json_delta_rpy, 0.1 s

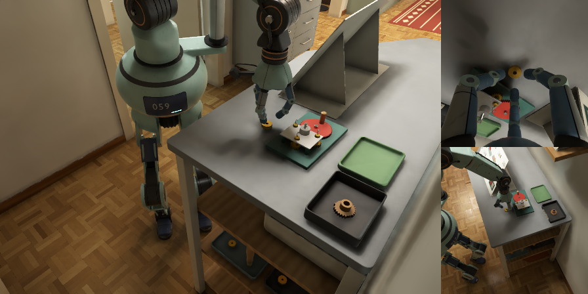R 324 261 47, 0 0 -100, -73 69 0, 38, tips 0 -27 146, 24 13 146, -23 13 146. Base. Camera 958 10 510, -74 14 -65, 20 98 -1

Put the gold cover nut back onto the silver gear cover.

{"arm": {"position": {"x": 0.1, "y": 0.0, "z": -5.3}}}
